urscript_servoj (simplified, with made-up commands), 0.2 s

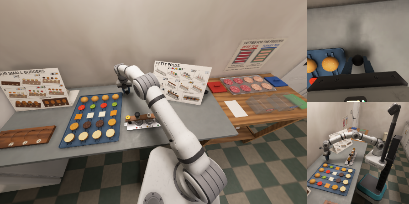R joints -49 62 51 0 66 27, 541 547 47, 1 0 -100, 38 -93 0, 32. Torso joints 540. Base. Head 15 52. Camera -3 169 684, 60 16 -78, 25 -97 0
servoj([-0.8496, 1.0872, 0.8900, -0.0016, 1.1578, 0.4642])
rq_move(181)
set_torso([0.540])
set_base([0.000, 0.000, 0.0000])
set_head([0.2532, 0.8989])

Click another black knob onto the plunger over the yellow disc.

servoj([-0.8704, 0.9392, 1.0572, -0.0015, 1.1406, 0.4847])
rq_move(204)
